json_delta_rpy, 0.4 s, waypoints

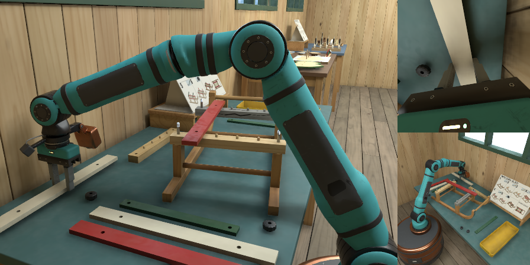R 893 82 24, 0 0 -100, 99 -12 0, 41. Camera 275 813 482, 27 -91 -33, -96 -28 0

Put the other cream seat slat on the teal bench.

{"arm": {"position": {"x": -0.9, "y": -0.9, "z": -10.6}, "rotation": {"roll": -0.1, "pitch": 0.0, "yaw": 0.0}, "grip": 0.29}}
